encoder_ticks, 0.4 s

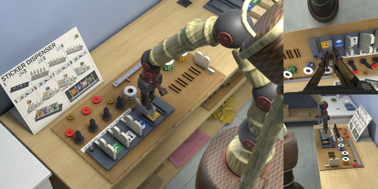R joints 0 2 33 109 -1 33 13, 498 0 138, 7 -1 -100, 20 98 0, 11. Torso joints 246. Base. Camera -102 821 1492, 38 -49 -79, -80 -60 -1
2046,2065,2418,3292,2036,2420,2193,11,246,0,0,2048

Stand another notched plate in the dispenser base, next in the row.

2032,2084,2437,3289,2048,2380,2129,0,246,0,0,2048
